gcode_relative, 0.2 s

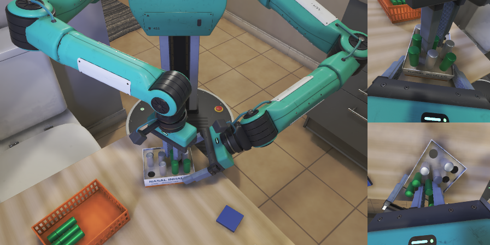R 647 -7 63, 0 0 -100, -61 -79 0, 17. L 641 24 24, 11 -85 -51, -99 -13 0, 97. Camera 1116 22 696, -68 0 -74, 0 100 0

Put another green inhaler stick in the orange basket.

T1 G91 G1 X-1.1 Y-0.2 Z25.0 A0.0 B0.0 C0.0 S12.9
T2 G91 G1 X0.0 Y0.0 Z0.0 A0.0 B0.0 C0.0 S92.2
